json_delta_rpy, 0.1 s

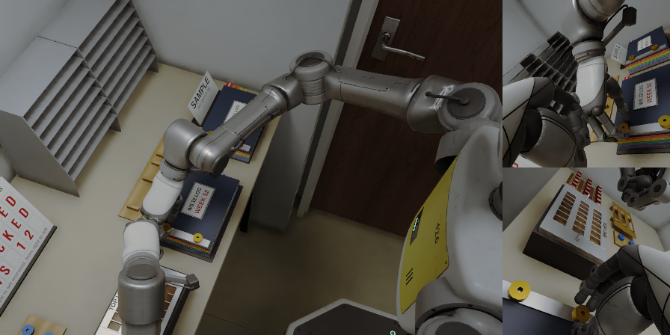R 634 -12 68, 1 -2 -100, 23 97 -2, 21, tips 16 32 134, 26 69 135, 8 69 135, -11 47 60. L 618 89 160, 13 -23 -96, -49 83 -27, 0, tips 25 -68 94, 24 -58 110, 6 -43 69, -11 -41 63. Base. Camera 346 483 1128, 12 -56 -82, -95 -31 8

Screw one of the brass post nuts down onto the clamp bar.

{"right": {"position": {"x": -0.5, "y": 0.1, "z": -0.2}, "rotation": {"roll": 0.1, "pitch": 0.1, "yaw": 11.7}, "grip": 0.21, "middle": {"middle_x": -1.3, "middle_y": 0.8, "middle_z": 0.1}, "ring": {"ring_x": 0.0, "ring_y": -1.0, "ring_z": 3.0}}, "left": {"thumb": {"thumb_x": -0.1, "thumb_y": 1.5, "thumb_z": 1.7}}}
